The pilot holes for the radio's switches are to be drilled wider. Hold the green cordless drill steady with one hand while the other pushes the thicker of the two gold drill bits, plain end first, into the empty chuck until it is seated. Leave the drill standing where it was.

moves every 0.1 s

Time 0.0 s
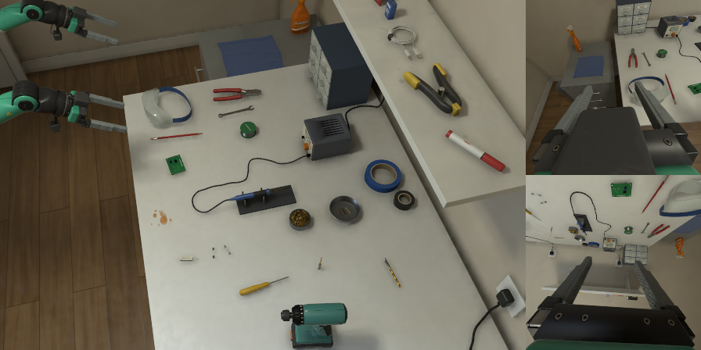C555 R407767489582554519477500597080e298748464 L383774586582554519523500403080e274748561

hold
R503496495498501497500 L499501498
R507489487495503493500 L498502496500501500500
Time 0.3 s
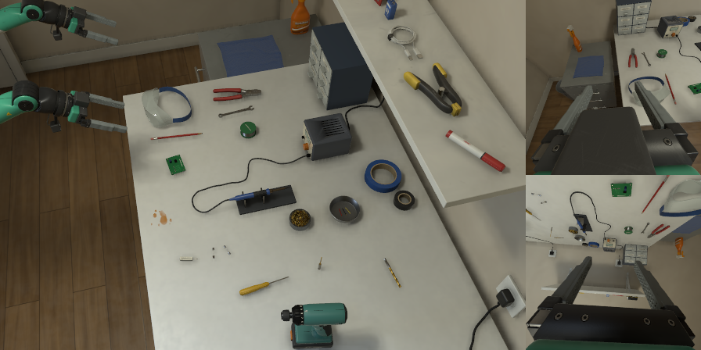C555 R407767489582553519477500597080e298748464 L383774586582554519523500403080e274748561

R511479477490505486500 L495505492501503501500
R514469468485506480500 L493508488501504502500
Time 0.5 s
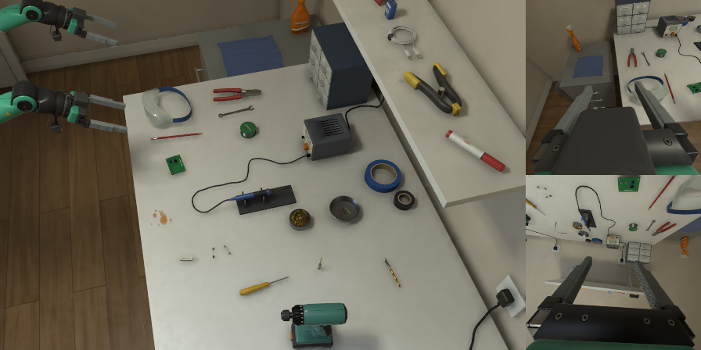C555 R408764486586549515480506598080e298748463 L383774585582554519522500402080e273748560

R513463466480506476500 L490511485502505503500
R510460467477505475500 L489513484502505503500
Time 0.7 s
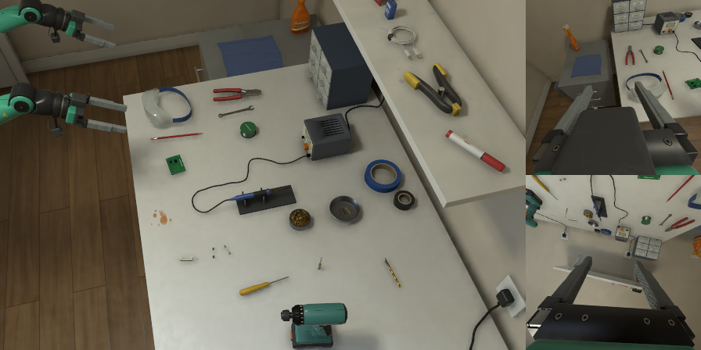C555 R411759480592539508484518597080e296748463 L381776583582555517520501402080e272749560

R504460473476503475500 L489513484502505503500
R499462480475501476500 L488514484501505503500
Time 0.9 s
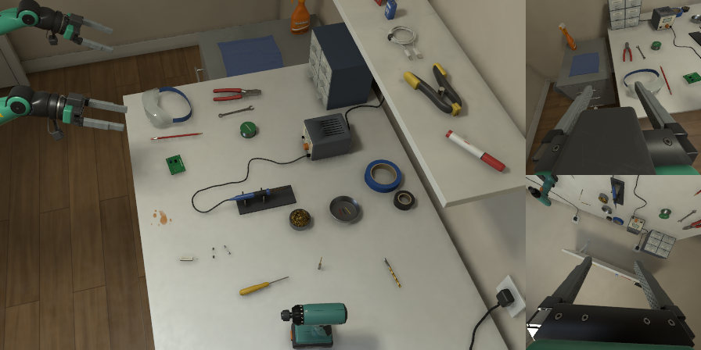C555 R412752476596526501490532594080e294749462 L380778581581556516517503401080e270749559

R495465488474498477500 L487514484501505503500
R491468496473496478500 L487514485501506503500
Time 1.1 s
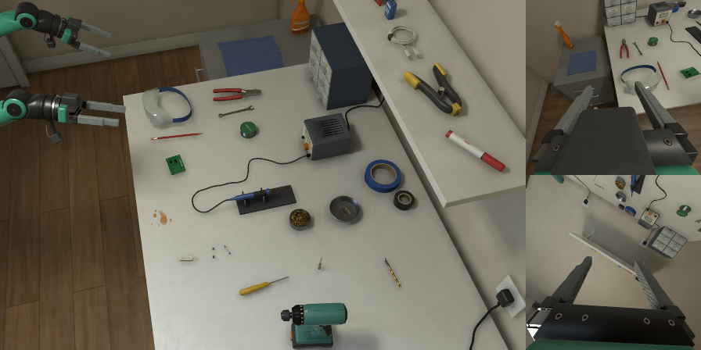C555 R411746473599513499495547588080e291750462 L378780578581558514514504401080e268750558

R487471505473494479500 L486514485502506504500
R482473513474492479500 L486513484502506504500
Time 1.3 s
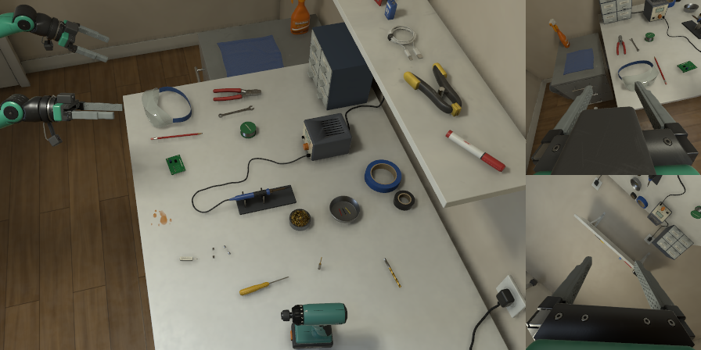C555 R410741473600501501499560580080e289750461 L375782576580559511511505401080e266750558

R479477520474490480500 L486514484502505504500
R477481525474489481500 L485514484501505503500
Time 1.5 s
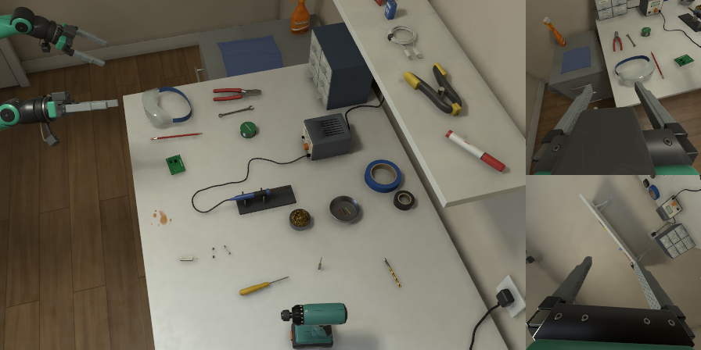C555 R406737476599491506502571570080e285751460 L373785573579561510507506400080e264751557

R475484528473489482500 L485513485501505503500
R473486529473489482500 L485513485501506503500
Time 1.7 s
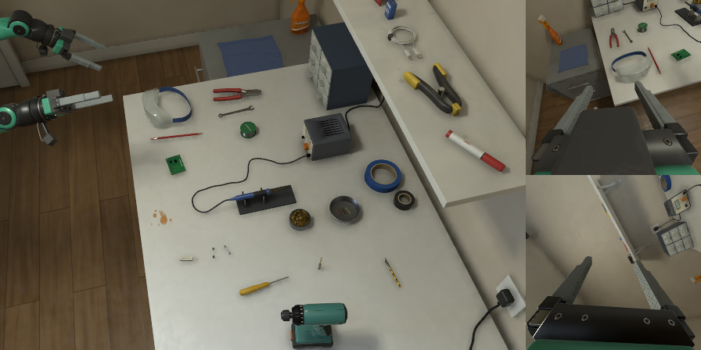C555 R403735480597482514506580559080e283751460 L371787570578562508505507400080e262751557

R470488530472490481500 L485512485502506503500
R467490530472490481500 L485512486502506503500
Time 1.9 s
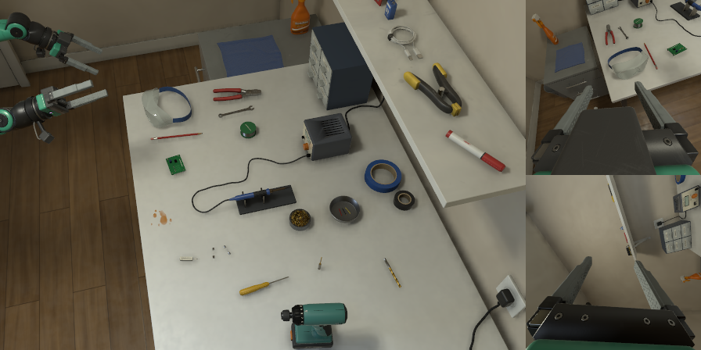C555 R398732485594475523512588546080e280752459 L368789568577563506501508400080e260751556

R467497529471490484500 L485511486502506503500
R470507527470492488500 L485511486501506503500
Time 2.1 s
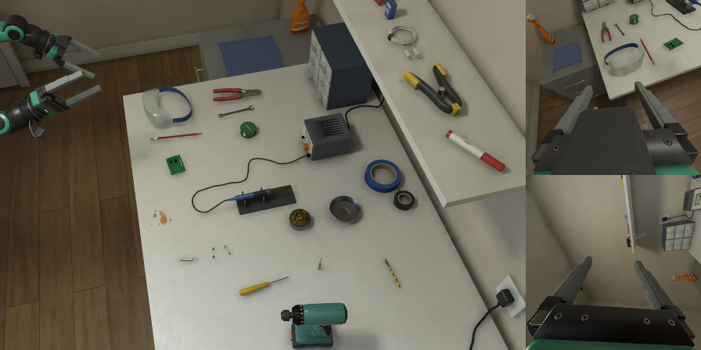C555 R392731490590470532519593533080e277752458 L366791566576564504498509400080e258752556

R476518524468494493500 L485510486501506503500
R481525520467496495500 L485509486501505503500
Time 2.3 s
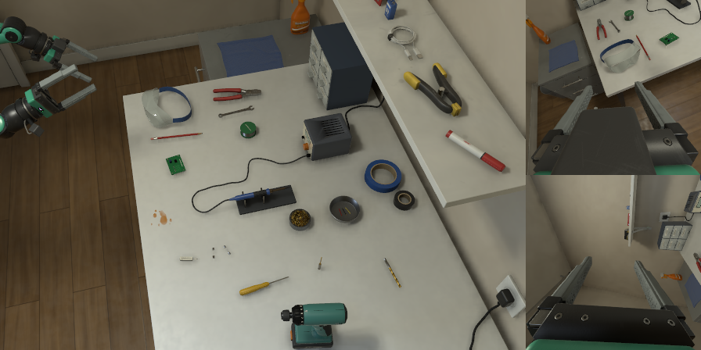C555 R388733494587472541523596517080e274752458 L363793563575566502494510401080e256752556

R485529515466497497500 L485509486501505503500
R488531510465499498500 L486508486502506502500
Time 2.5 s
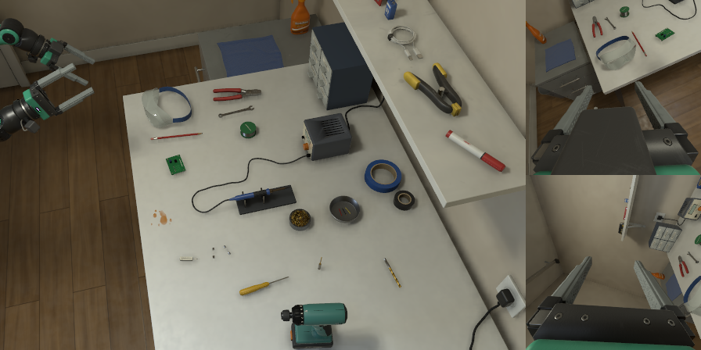C555 R385738497586478547525597499080e272752458 L361794561574567500491510401080e254752555

R491531506465500499500 L485509487502506502500
R493530501465501499500 L486507487502506502500
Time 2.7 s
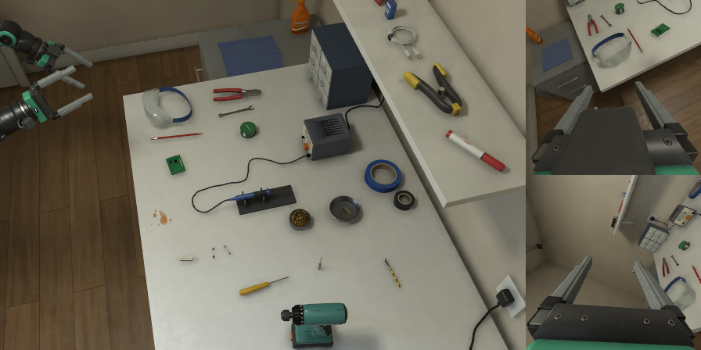C555 R383743498585487551526594480080e270752457 L359795559574568499488511401080e252752555

R494529497466501499500 L485507487501506502500
R494528494466500499500 L485506486501506502500
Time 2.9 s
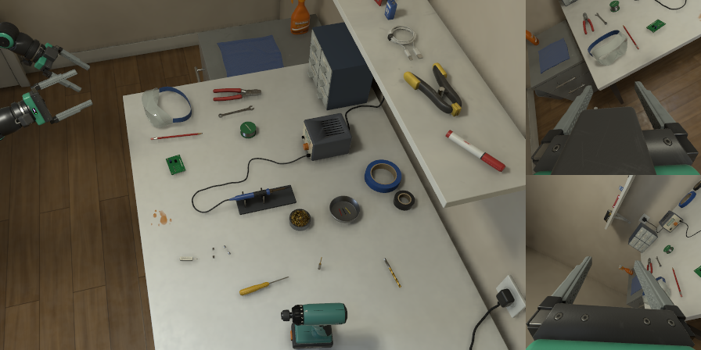C555 R382748498586497552527588462080e269752457 L356796557573569497484512402080e251752555

R492527494466498500500 L485507486501506502500
R488527494466496501500 L485506486502507502500
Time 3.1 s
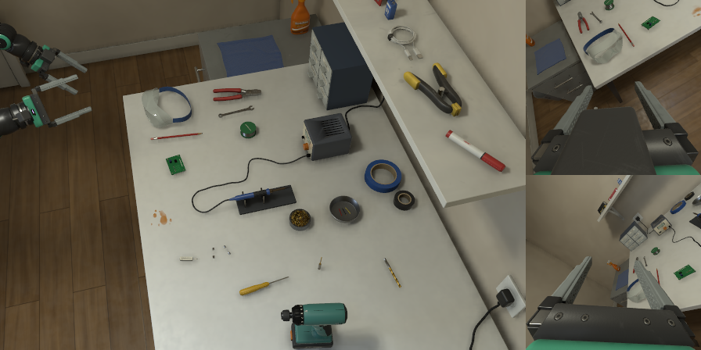C555 R381752497585506552528579446080e268752457 L354798554572569495481513403080e249752555

R484527495466494503500 L485506486502507502500
R481528496467491504500 L484505486502507502500
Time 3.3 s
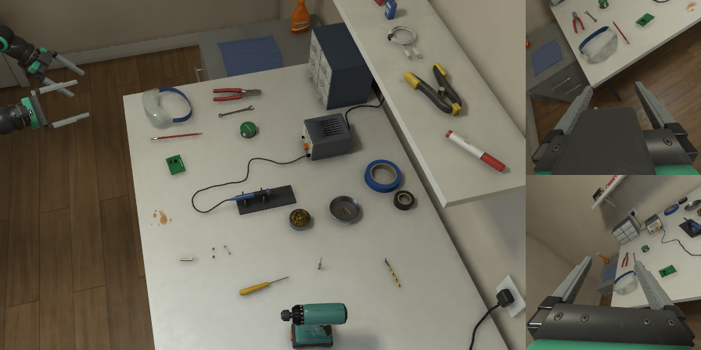C555 R379756496584517552529568432080e267751457 L351798552571570493477514404080e247752555

R479528497468489505500 L484506486501507502500
R477528495468487505500 L484505486501507501500
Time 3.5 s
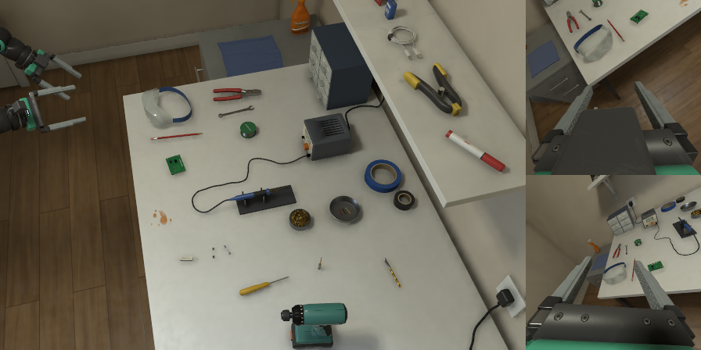C555 R375761496580528553531555423080e266751457 L349799550570571491473514405080e245752555

R474529494469486506500 L483505487501507501500
R471529491470485508500 L483504487502507501500
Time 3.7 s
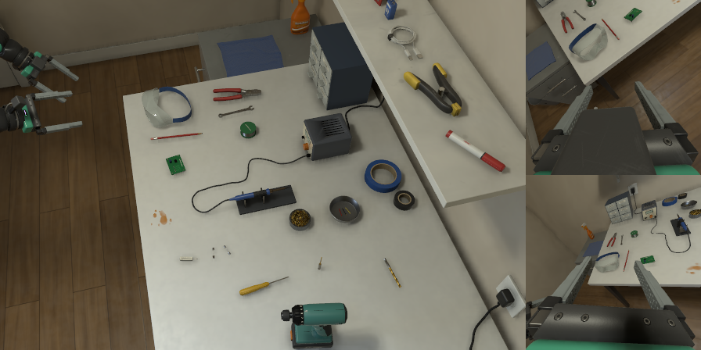C555 R371765495575540552536542416080e265751457 L346800548569571489469515406080e243751555

R468530490471484509500 L483504487502507502500
R464530488472482510500 L483504487502507502500
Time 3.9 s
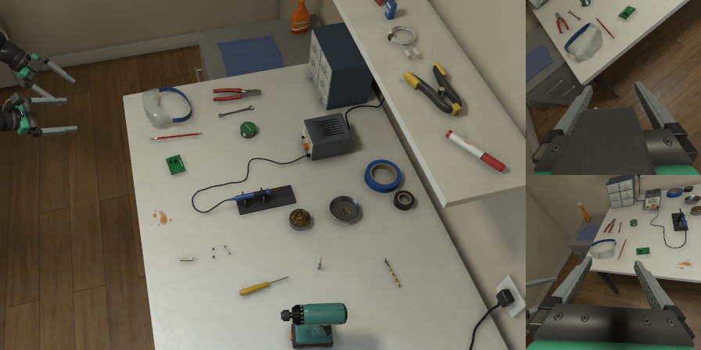C555 R366770493569552551542529414080e265751457 L343801545568572487466516407080e241751555

R459530487474481512500 L482504488501507502500
R455529485475480513500 L482505488501507502500
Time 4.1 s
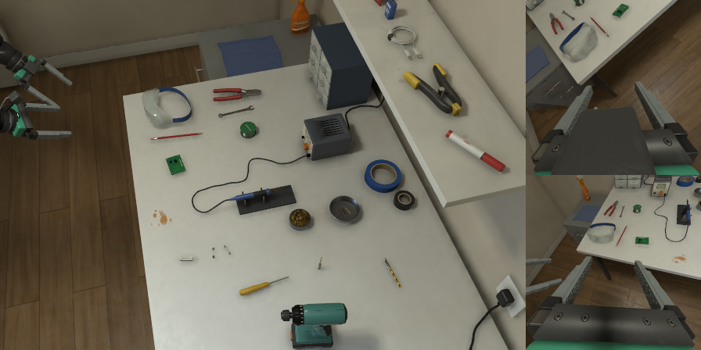C555 R360775491560563549549518415080e265751458 L340801543566573485462516409080e239751556

R450528485477478515500 L482505488501507501500
R446526486479477516500 L482505489502507501500
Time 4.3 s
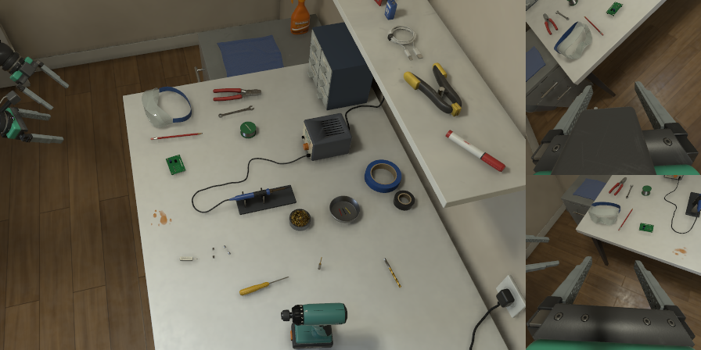C555 R352780488550574545557511419080e264751458 L337802541565574483458516411080e237751556

R446522488483477516500 L483504490502506501500
R450518490487480514500 L485503492501505502500
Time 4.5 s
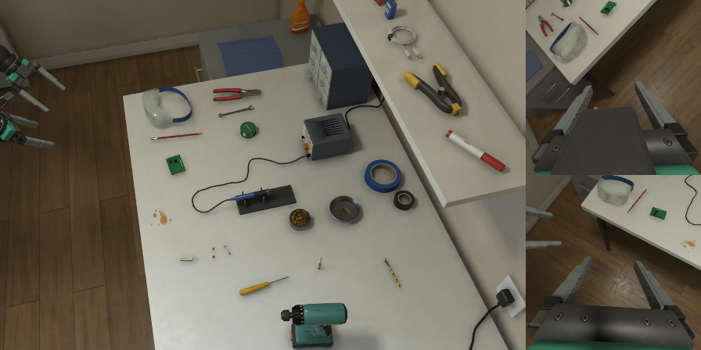C555 R343784486537583542567508426080e264751458 L335803540564574481455517412080e235750556

R459513492491484512500 L488503494501504502500
R469509494494488509500 L491502496500503501500
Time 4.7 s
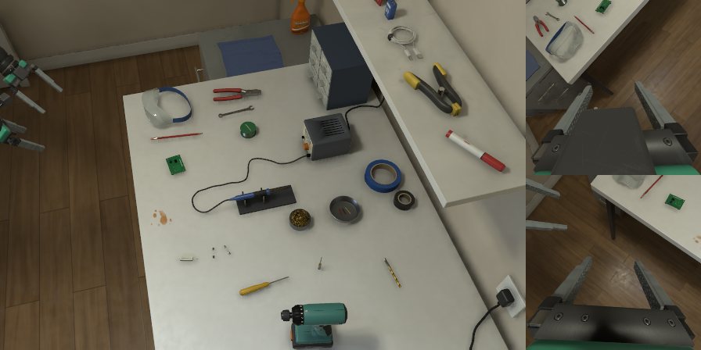C555 R336786485527587540573509432080e263751458 L332803539563575480453517414080e233750557

R479505497496491507500 L494502497
L497501498500501500500
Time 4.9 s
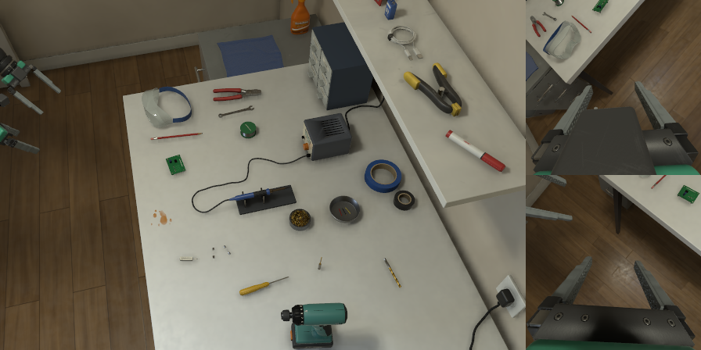C555 R332787484521589539577510436080e263751458 L331804538562575479451517414080e233750557

R496501500
hold
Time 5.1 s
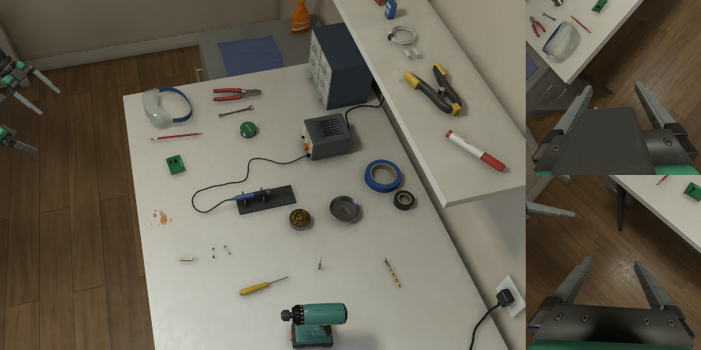C555 R331787484519590539578511438080e263751458 L331804538562575479451517415080e232750557

hold
hold
R500499500 L500499500
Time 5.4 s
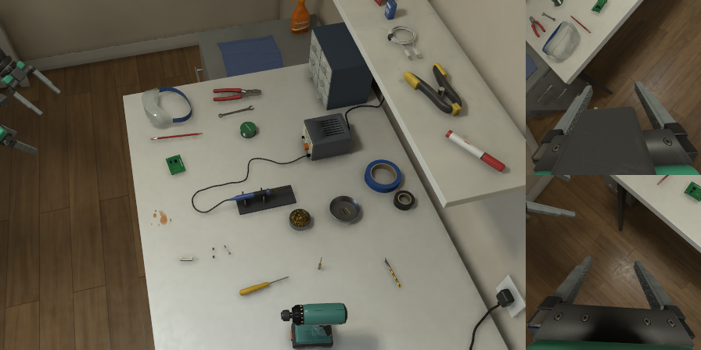C555 R331788484519590539578511438080e263751458 L331804538562576479451517415080e232750557

R500494500e499494500 L500494500e500494500
R500485500e499485500 L500485500e500485500
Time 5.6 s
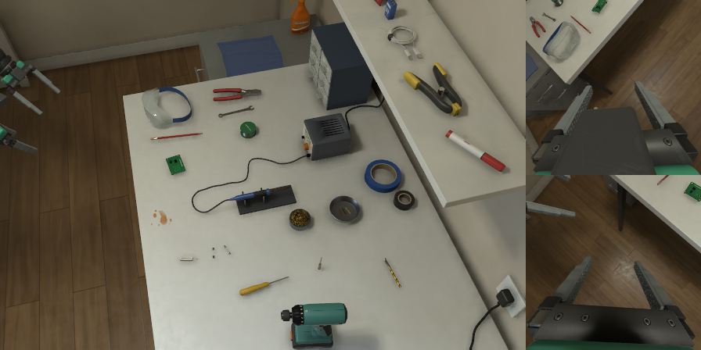C555 R331787484519590539578511438080e263751458 L331803538562576479451517415080e232749557

R500476500e500477500 L500476500e500477500
R500471500e501473500 L500471500e500473500
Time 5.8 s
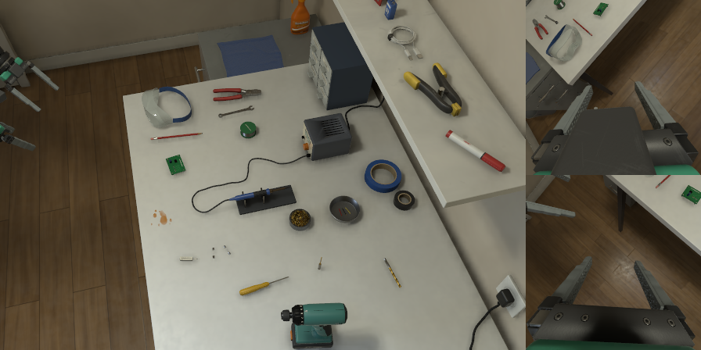C555 R331782484519590539578511438080e263748458 L331799538562575479451517415080e232746557

R500471500e500472500 L500471500e500472500
R500475500e499473500 L500475500e501473500
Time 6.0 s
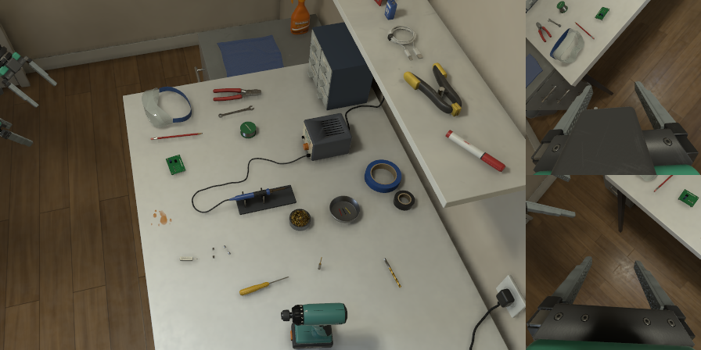C555 R331778484519590539578511438080e264743458 L331794538562575479451517415080e232742557

hold
hold
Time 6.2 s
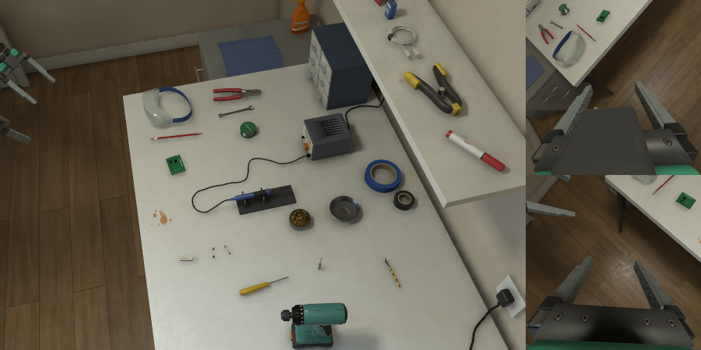C555 R331775484519590539578511438080e263739458 L331791538562576479451517415080e232737557

hold
hold
hold
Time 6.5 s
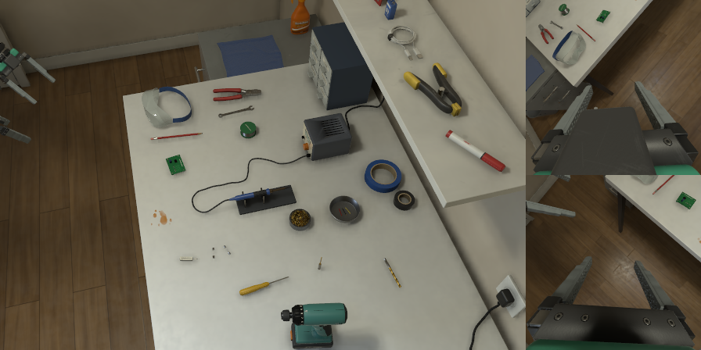C555 R331775484519590539578511438080e263739458 L331791538562576479451517415080e233737557

hold
B501500500
B504500498
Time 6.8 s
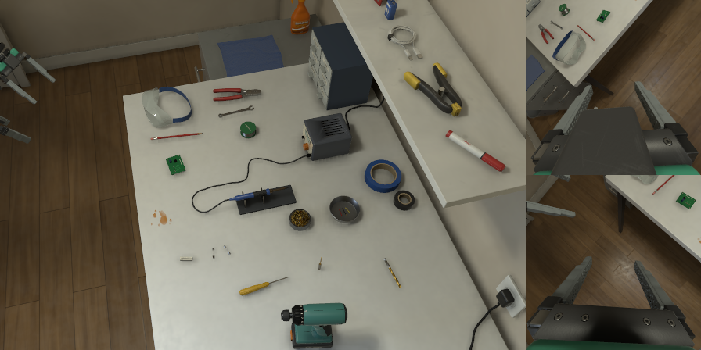C555 R331775484519590539578511438080e263739458 L331791538562576479451517415080e233737557

B508499496
B513498494
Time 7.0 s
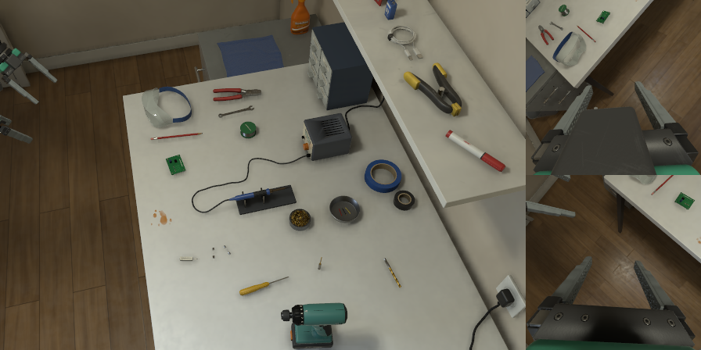C555 R332775484519590539577511438080e264739458 L333791538562576479450517415080e234737557

B518497492
B523497490
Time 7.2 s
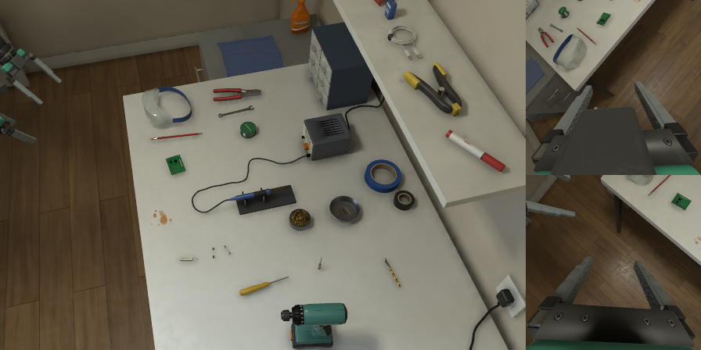C555 R336775483519590539577511437080e267739458 L337791537562576478449517415080e238737558

B528496488
B532495486
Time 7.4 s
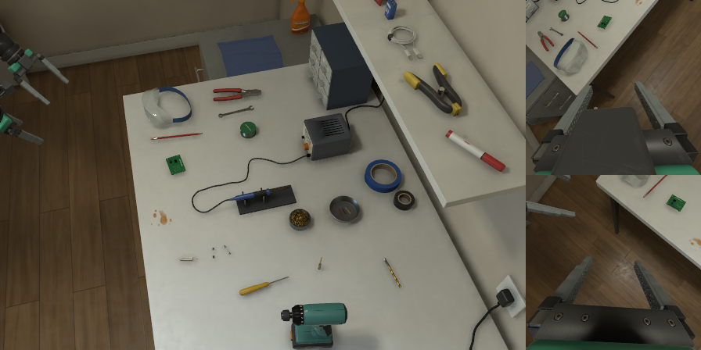C555 R341775482520590539576511435080e272739459 L343791536561576477448517416080e244737559

B537494483
B541494481
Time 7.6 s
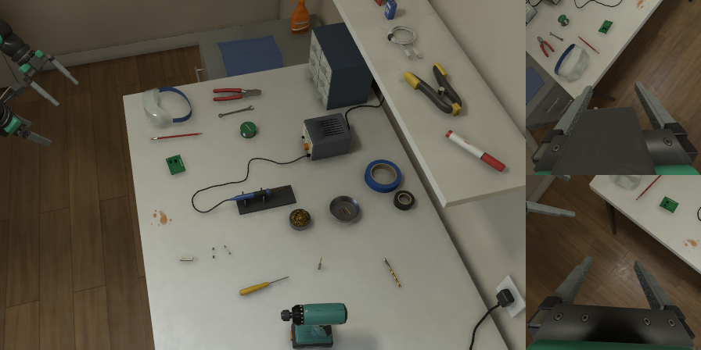C555 R348775481521590538574511434080e278739459 L352791535561576476446517418080e252737560

B545494480
B549493478
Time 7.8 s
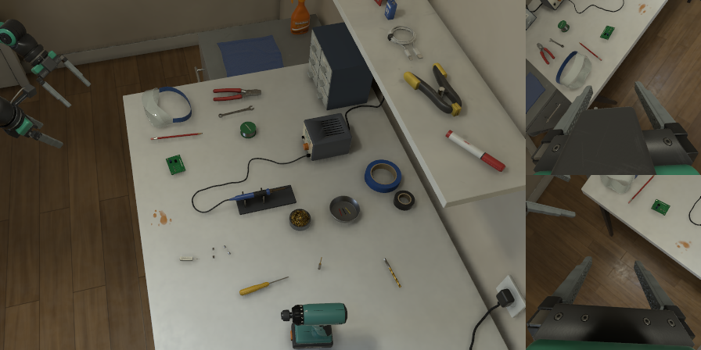C555 R357775480522590537572511432080e285739460 L362791533560576474444517419080e263737561

B553492476
B556491474
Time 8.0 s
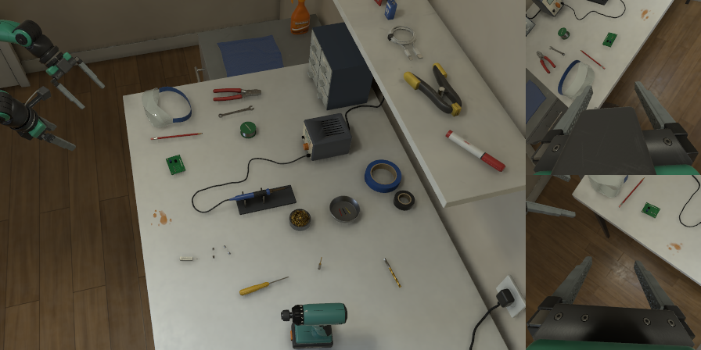C555 R367775477523590537570511429080e294739460 L373791531559576472441517421080e275737562

B560490473
B563490472
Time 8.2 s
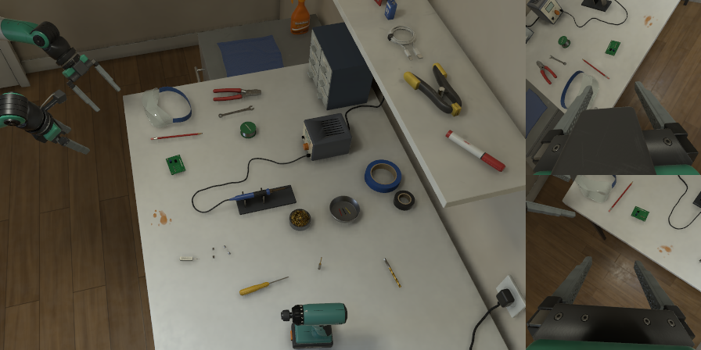C555 R377775474525590536567511426080e304739460 L386791528558576470438517423080e288737562

B566490470
B569489469
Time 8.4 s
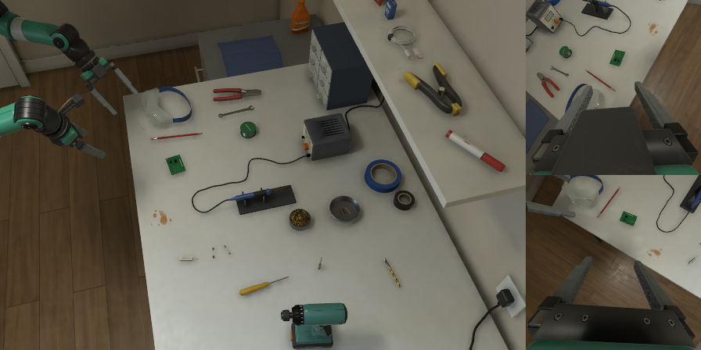C555 R389775471526590535564511424080e315739459 L400791524557576467435517426080e304737562

B571488468
B574488467
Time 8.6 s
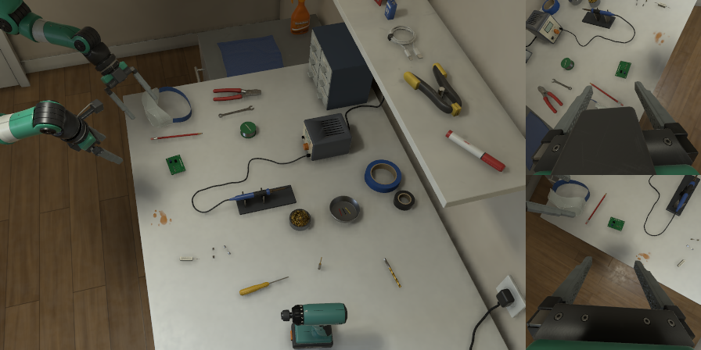C555 R402775466528590533560511421080e327739458 L416791518555575465432517429080e321737561

B576488466
B578487465
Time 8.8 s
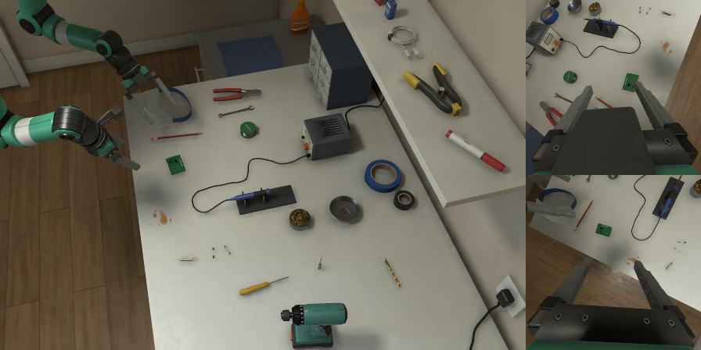C555 R416775461529590532556511418080e340739456 L431791512554576462428517432080e338737560

B579487464
L500500500 B579487464
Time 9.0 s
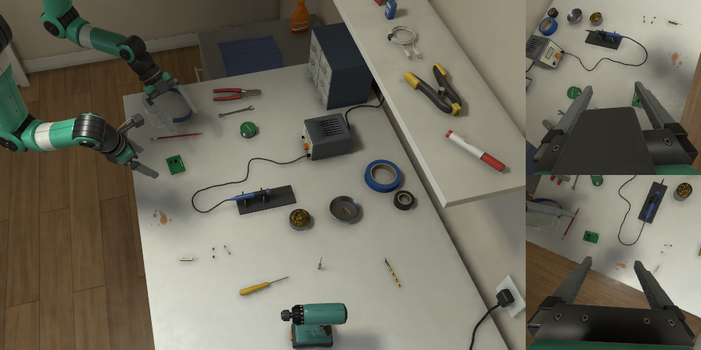C555 R429775454531590531552511415080e353739453 L447791505552576460425517436080e357737557

B580487463
B581486463
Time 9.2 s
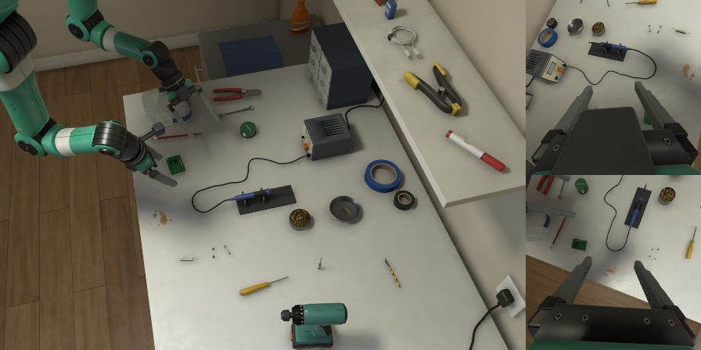C555 R442775447532590529548511413080e367739450 L463791497549576457422517440080e375737554

B582486463
B582486463
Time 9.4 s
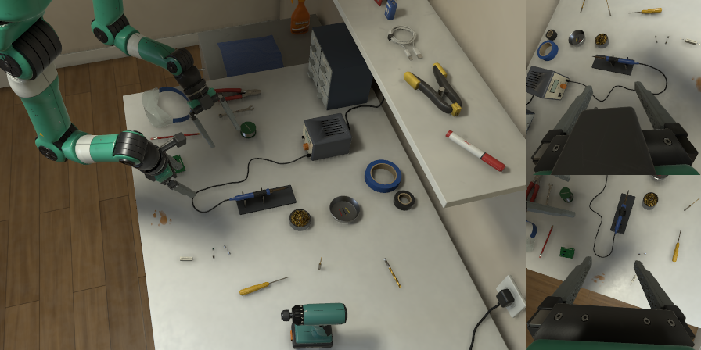C555 R455775439534590527543511411080e380739446 L479791488547575455419517444080e394737549

B582487463
B581487464
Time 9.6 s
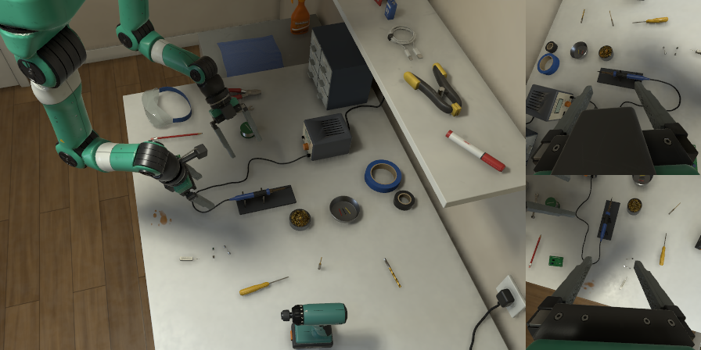C555 R468775431535590526539511408080e393739441 L494791478545575452416517448080e412737543

B580487464
B578487465
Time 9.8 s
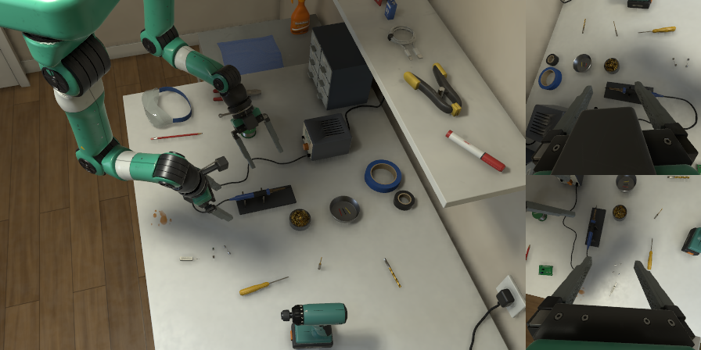C555 R480775422536590524534511407080e406739436 L509791468542576450414517453080e430737537

B577487465
B575488466
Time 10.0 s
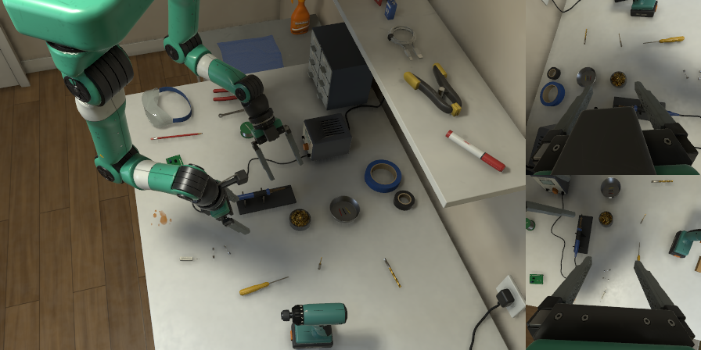C555 R491775413537590522530511405080e418739430 L522791457540576448411517457080e447737530

B574488466
B571489468
